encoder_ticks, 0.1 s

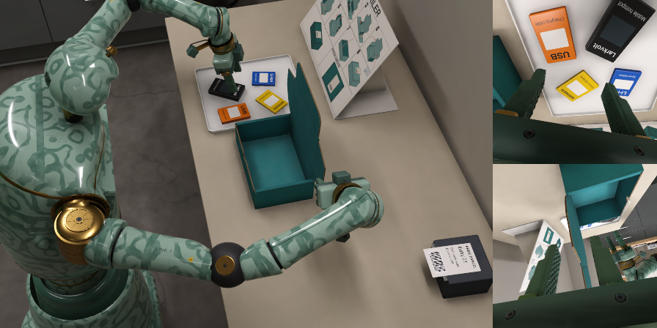R joints 99 29 -56 46 154 -117 -28, 662 -183 213, -3 79 -61, -100 0 5, 36. L joints 110 61 -87 112 120 -105 64, 531 289 120, 22 -4 -97, 33 94 4, 67. Torso joints 213. Base. Camera 307 -1074 1483, 11 61 -79, 98 -20 -2
3172,2381,1413,2569,3805,722,1731,36,3295,2741,1056,3319,3409,858,2777,67,213,0,0,2048

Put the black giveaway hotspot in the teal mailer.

3173,2381,1413,2567,3804,721,1731,36,3292,2815,1051,3289,3509,774,2627,78,213,0,0,2048
